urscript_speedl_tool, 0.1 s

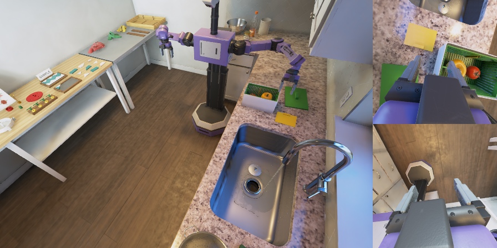R -231 785 1487, 0 100 0, -88 0 47, 94. L 658 858 985, -22 87 -44, -92 -4 38, 70. Base. Camera 1945, -6 76 64, 100 7 0

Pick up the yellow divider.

speedl(in_tool([0.000, 0.000, 0.000, 0.00, 0.00, 0.00]), a=5) # right
rq_move(0) # right
speedl(in_tool([-0.041, -0.137, 0.143, -0.10, 0.42, 0.19]), a=5) # left
rq_move(65) # left
set_base([0.000, 0.000, 0.00])
